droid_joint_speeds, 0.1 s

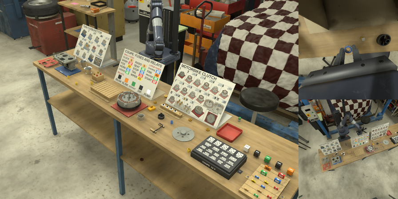R joints -48 39 89 -7 45 44, 395 348 75, 16 4 -99, 17 -99 -1, 25. Torso joints 528. Base. Camera 1823 1650 1099, -60 -58 -55, -69 72 0

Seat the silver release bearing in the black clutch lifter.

[0.15, -0.51, 0.30, 0.05, 0.19, -0.20, 1.00, 0.000, 0.000, 0.000, 0.00]
